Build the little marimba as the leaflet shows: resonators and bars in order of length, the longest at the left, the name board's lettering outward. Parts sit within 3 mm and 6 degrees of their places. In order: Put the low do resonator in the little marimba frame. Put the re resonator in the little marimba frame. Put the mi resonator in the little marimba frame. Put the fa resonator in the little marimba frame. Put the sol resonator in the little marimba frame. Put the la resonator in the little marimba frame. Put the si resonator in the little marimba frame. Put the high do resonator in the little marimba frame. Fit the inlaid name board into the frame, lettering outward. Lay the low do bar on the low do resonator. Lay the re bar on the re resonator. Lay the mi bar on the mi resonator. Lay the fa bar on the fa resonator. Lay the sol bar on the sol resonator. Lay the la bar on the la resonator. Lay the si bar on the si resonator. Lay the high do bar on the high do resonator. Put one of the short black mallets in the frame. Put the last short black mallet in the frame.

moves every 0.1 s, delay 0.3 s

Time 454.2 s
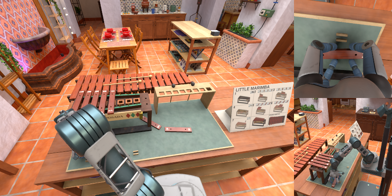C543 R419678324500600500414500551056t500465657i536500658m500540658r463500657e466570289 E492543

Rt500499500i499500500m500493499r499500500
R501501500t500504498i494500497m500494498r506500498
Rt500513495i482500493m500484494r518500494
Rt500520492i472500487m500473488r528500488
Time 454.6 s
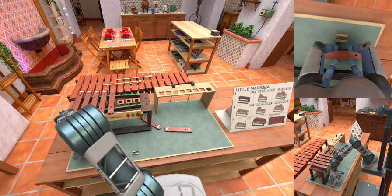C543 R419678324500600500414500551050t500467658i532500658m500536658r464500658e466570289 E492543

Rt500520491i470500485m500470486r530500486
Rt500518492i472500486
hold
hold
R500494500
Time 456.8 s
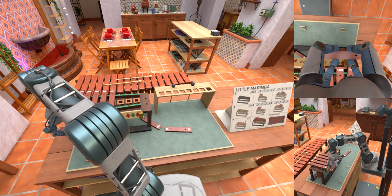C543 R422622326500600500420500560045t500470656i529500657m500534657r467500657e480560282 E492543

R513494517500519500500
R514495518500519500500
R515497520500519500500e499504504
R517498522500519500500i472499486m499471487r530499486e497505504
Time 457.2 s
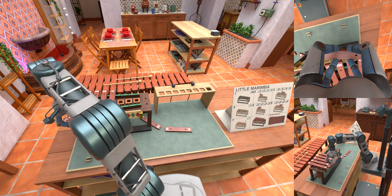C543 R427618332500600500440500580045t500470656i529500657m500534657r467500657e481560284 E492543

R518500521500519500500i472499486m499471487r530499486e501503507
R519500523500519500500i472499486m499471487r530499486
R520501525500519500500i472499486m499471487r530499486
R520501525500518500500i472499486m499471487r530499486
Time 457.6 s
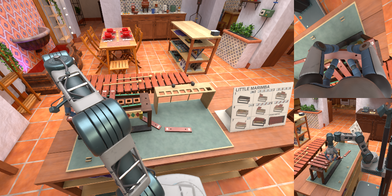C543 R434617341500600500465500594045t500470656i529500657m500534657r467500657e480562287 E492543

R520501524501518500500i472499486m498471487r530499486
R520501524501519500500i472499486m498471487r530499486
R520501524500519500500i472499486m498471487r530499486
R519500525500518500500i472499486m498471487r530499486e510499520
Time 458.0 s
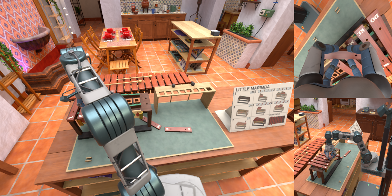C543 R441617351500600500488500599045t500470656i529500657m500534657r467500657e482562291 E492543

R519500525500518500500i472499486m498471487r530499486e511498521
R521501525500519500500i472499486m498471487r530499486e511499520
R520500524500519500500i472499486m498471487r530499486e510500520
R519500524500519500500i472499486m498471487r530499486e512500521
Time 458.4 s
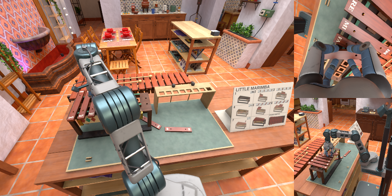C543 R451617362500600500519500598045t500470656i529500657m500534657r467500657e486562301 E492543

R519500524500519500500t500517493i472499486m498471487r530499486e513501521
R519500523500518500500i472499486m498471487r530499486e513501519
R515502519500515500500i472499486m498471487r530499486e506503514
R510506513500510500500i472499486m498471487r530499486e494507507
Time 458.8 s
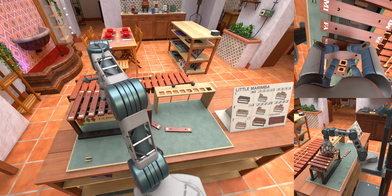C543 R459618373500600500546500589045t500470656i529500657m500534657r467500657e491562310 E492543

R504507507i472499486m498471487r530499486e490508501
R501505502501501500500i472499486m498471487r530499486e494503499
Ri472499486m498471487r530499485e498499499
Ri472499486m498471487r530499485
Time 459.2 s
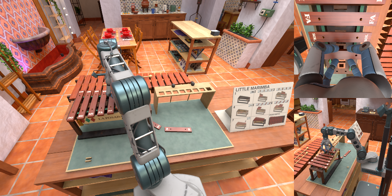C543 R463620379500600499559501580045t500470656i529500657m500534657r467500657e491564314 E492543

Ri472499486m498471487r530499485
Ri472499486m498471487r530499486
Ri472499486m498471487r530499486
Ri472499486m498471487r530499486
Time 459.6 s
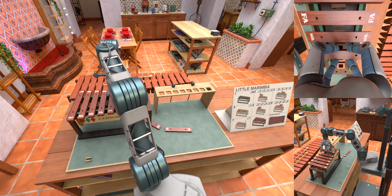C543 R464620379500600500560500580045t500470656i529500657m500534657r467500657e490564313 E492543

R499502499i472499486m498471487r530499486
R498506499i472499486m498471487r530499486
R498510499i472498486m498471487r530498486
R499511499i472498486m497471487r530498486
R501508499i472498486m497471487r530498486
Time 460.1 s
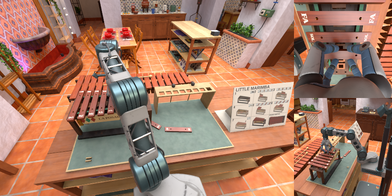C543 R463621379500600500560500580045t500470656i529500657m500534657r467500657e488565313 E492543

Ri472498486m497471487r530498485
Ri472498486m497471487r530498485
Ri472498486m497471487r530498485
Ri472498486m497471487r530498485
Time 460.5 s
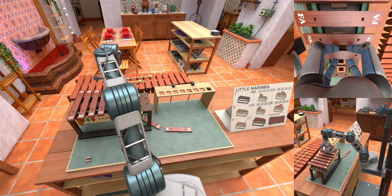C543 R463625379500600500560500580045t500470656i529500657m500534657r467500657e485569312 E492543

Rt500509497i485499494m499485495r516499494
Rt500501500i499500500m500501500r500500501
R500499500t500498500i502500500m500502500r498500500
Rt500496500i504500500m500504500r496500500
Rt500496499i504500499r496500499
R500500500t500497500m500502500
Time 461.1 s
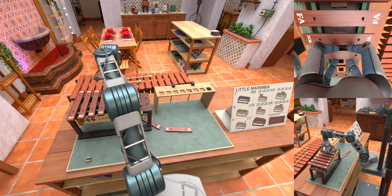C543 R463625379500600500560500580048t500469657i530500657m500536657r465500657e485569312 E492543

Ri502500500r500500499
Rm500499500r502500500
R500500500t500498500
R500499500
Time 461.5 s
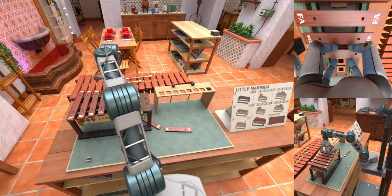C543 R463624379500600500560500580054t500466656i534500657m500539657r462500657e485568312 E492543

R500498500t500497500
R500498500
R500498500
hold
Rt500500501
Rt500501501
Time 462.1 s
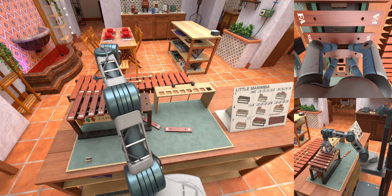C543 R463624379500600500560500580056t500464656i535500657m500538657r463500657e485568312 E492543

Rt500501500
R501498500t500495500i508500500m500504500r495500500
R505490499t500494500m500505500r494500500
R512482498t500494501e526482501
R525485496i504500500e523485494
R538492493499502500500e511494486
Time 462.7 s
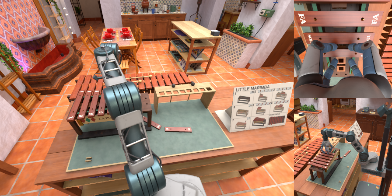C543 R463623379500600500560500580060t500461657i538500657m500540657r461500657e488566312 E492543

R544496489499503500500t500499500r499500501e504500481
R550500488500503500500e506500480
R556502489500503500500e510499482
R556503488500503499500e512498484
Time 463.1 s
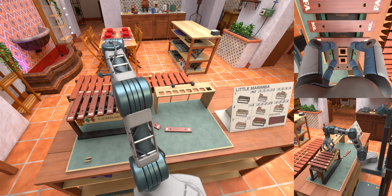C543 R475618376500600500561500579067t500457658i543500657m500543657r457500657e494562307 E492543

R555503487500503499500
R555503487500503499500
R555503488499503500500
R555503488500503500500
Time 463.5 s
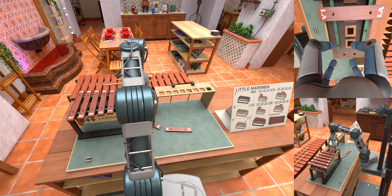C543 R498617372499600500564500577068t500457657i544500657m500543657r457500658e498562301 E492543

R554505488500503499500
R554507488500503499500e519501495
R553513489499504499500e522508497
R550519489500504500500e523516498
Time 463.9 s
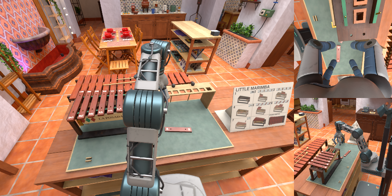C543 R521618367499600500568500574068t500457657i544500657m500543657r457500658e505563298 E492543

R545528490500503500500e524518496
R539538491e520507496
R530545493e512499499
R521549496e508502502
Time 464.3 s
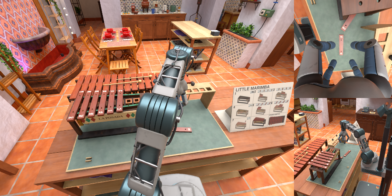C543 R542623363500600500571500570068t500457657i544500657m500543657r457500658e515569298 E492543

R512552498e506504505
R507553499e505505507
R503554500e504505510
R500553500
